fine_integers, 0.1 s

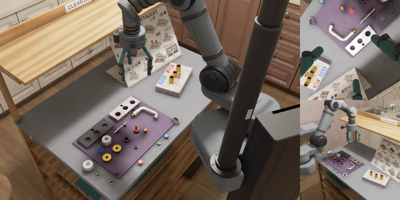R 498 282 263, 0 -1 -100, -50 87 -1, 112. Base. Camera -472 540 1072, 68 -23 -70, -32 -95 0
49766,28153,26342,8107,-30297,107,11197,0,0,0

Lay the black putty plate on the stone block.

47721,33691,23442,9958,-29795,-2,11200,-22,-14,1
